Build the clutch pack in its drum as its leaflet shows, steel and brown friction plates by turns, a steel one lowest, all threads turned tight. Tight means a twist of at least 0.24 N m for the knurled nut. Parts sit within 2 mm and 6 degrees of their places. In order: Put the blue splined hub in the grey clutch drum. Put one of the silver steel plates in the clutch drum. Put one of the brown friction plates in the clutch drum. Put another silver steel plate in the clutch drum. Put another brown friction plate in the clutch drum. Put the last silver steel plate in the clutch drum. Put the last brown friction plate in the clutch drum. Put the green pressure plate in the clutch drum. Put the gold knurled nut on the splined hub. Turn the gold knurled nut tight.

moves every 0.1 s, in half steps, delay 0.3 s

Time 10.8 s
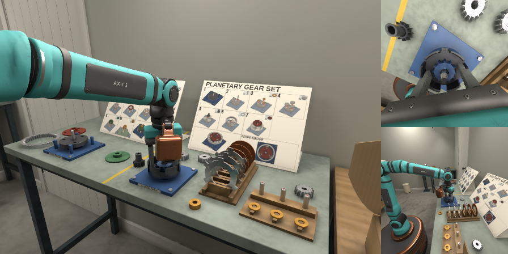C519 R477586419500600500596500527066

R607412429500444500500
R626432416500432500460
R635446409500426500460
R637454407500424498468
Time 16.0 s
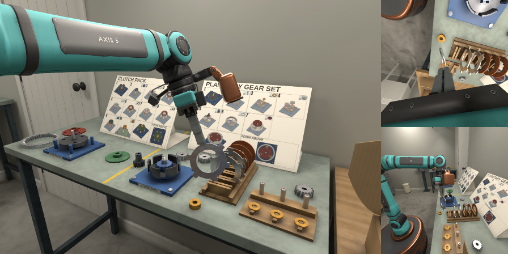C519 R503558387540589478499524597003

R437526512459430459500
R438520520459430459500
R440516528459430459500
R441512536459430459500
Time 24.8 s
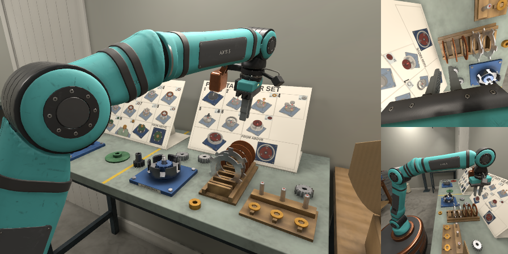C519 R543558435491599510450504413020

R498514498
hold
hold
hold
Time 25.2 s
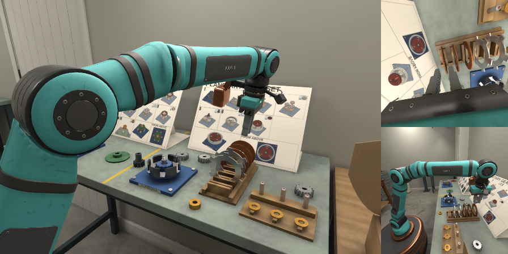C519 R544569434489599506451500413020

hold
hold
R496496500
R494496502
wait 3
R496500500
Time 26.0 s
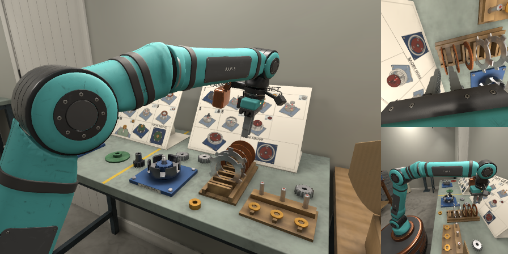C519 R544569434489599506451500413020

R496512500
R494526502
R494534502
R492536501
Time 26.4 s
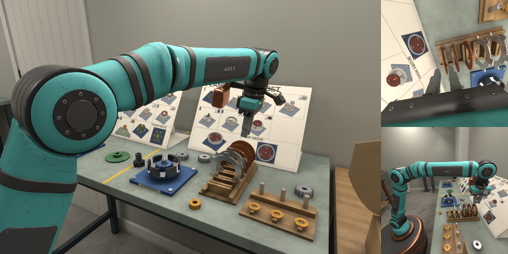C519 R543570434489599506451500413020

hold
R496512500
R496502500
R498500500500500500480
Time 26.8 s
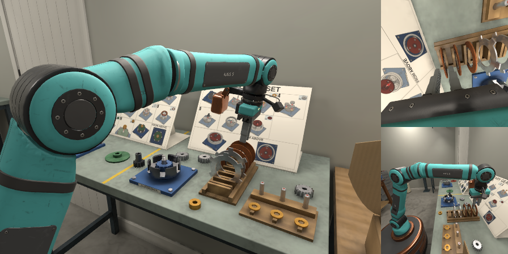C519 R543575434489599506451500413020

hold
hold
hold
hold
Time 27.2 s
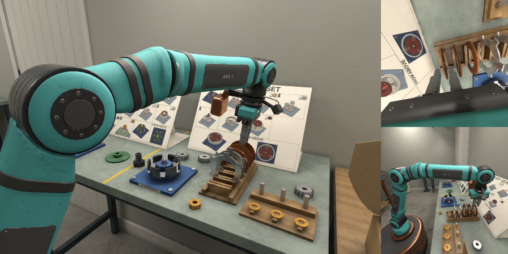C519 R543576435489599506451500413010

hold
R496480500
R496456500
R494414500502500498500
R490378499506502494500
R474360502517510479500
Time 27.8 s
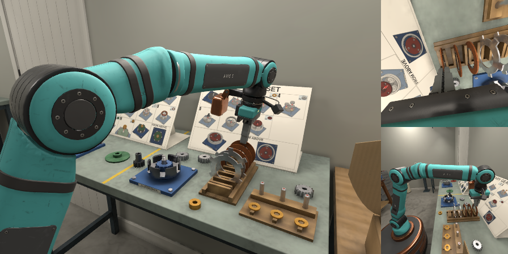C519 R543574435488599506451500413003

R454360505531520464500
R431378505542528449500
R416400502548532441500
R402424495550532439500
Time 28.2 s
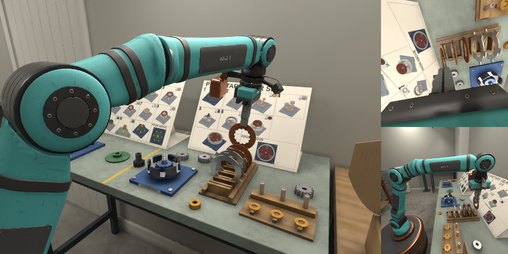C519 R540555435497599514448510415003

R391444488550532439500
R375462477548530441500
R358482466548530443500
R347502457546526447500
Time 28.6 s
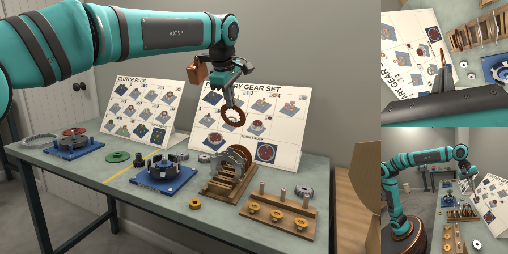C519 R526542435531588536443547433003

R343522451541522453500
R343538447535518458500
R345550445531516464500
R349564446528516468500
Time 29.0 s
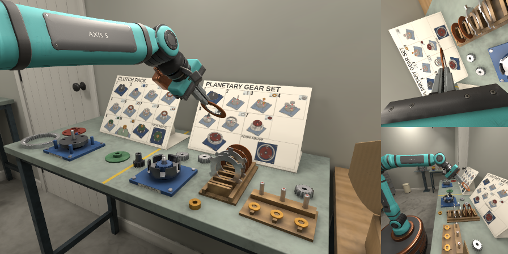C519 R505540428561564547453577457003

R359580446526514470500
R381600454524512474500
R412620466517510481500
R443620478513506487500
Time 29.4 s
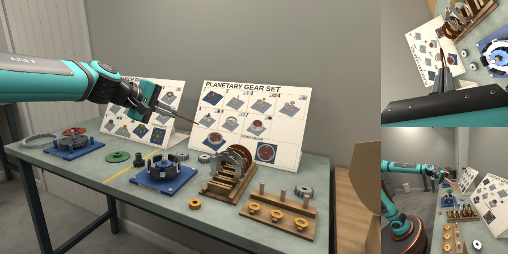C519 R483549420574545549464589473003

R471600488
R486568493
R494538496
R498518496
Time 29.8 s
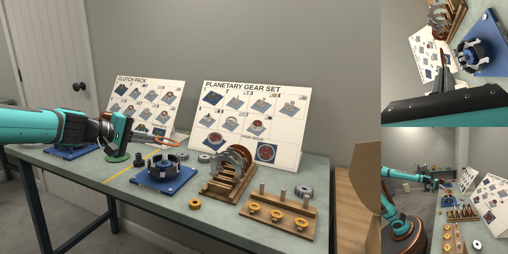C519 R469569415581532549473595483003

hold
hold
hold
hold
